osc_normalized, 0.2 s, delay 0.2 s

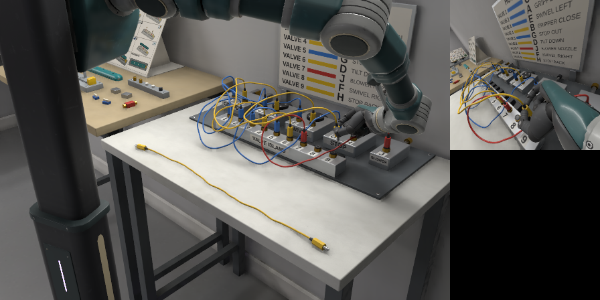R 394 -426 103, -10 79 -61, 99 12 -1, 2, tips 18 35 106, 18 58 107, 7 46 62, -10 43 56, -22 42 51. Base. Camera -656 -643 600, 79 39 -46, 43 -90 -2

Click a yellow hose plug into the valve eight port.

[0.000, 0.000, 0.000, 0.000, 0.000, 0.000, 1.00, 0.000, 0.000, 0.000, 0.000, 0.000, 0.000, 0.000, 0.000, 0.000, 0.000, 0.000, 0.000, 0.000, 0.000, 0.000, 0.000, 0.000, 0.000]
